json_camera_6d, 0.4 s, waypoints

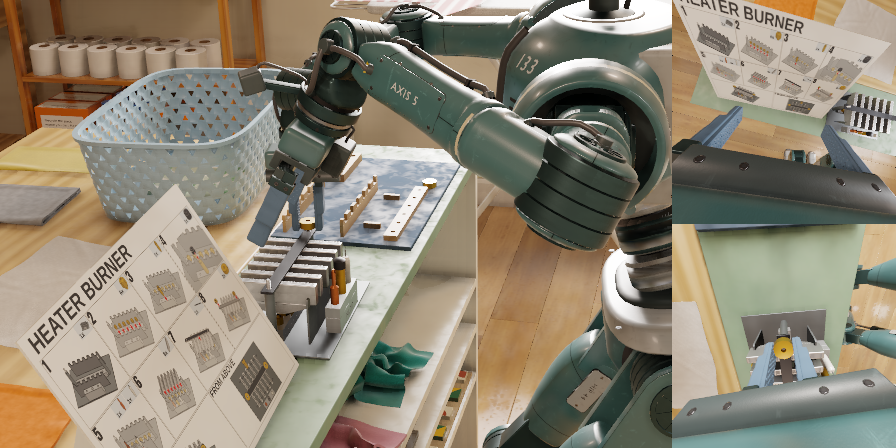R -43 -4 1713, 5 92 39, 99 0 -13, 24. L -66 -14 1239, -41 79 47, 25 -39 88, 110. Base. Camera 792, -5 -92 -40
{"right": {"position": [-0.043, -0.004, 1.713], "rotation": [0.121, -0.392, 0.912, 0.991, 0.003, -0.130], "gripper": 0.024}, "left": {"position": [-0.066, -0.014, 1.239], "rotation": [-0.878, -0.477, 0.036, 0.250, -0.394, 0.884], "gripper": 0.110}, "base": [0.000, 0.000, 0.000]}

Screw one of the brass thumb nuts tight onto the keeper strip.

{"right": {"position": [-0.042, -0.003, 1.715], "rotation": [-0.488, -0.319, 0.812, 0.871, -0.237, 0.431], "gripper": 0.039}, "left": {"position": [-0.066, -0.014, 1.239], "rotation": [-0.878, -0.477, 0.036, 0.250, -0.394, 0.885], "gripper": 0.110}, "base": [0.000, 0.000, 0.000]}
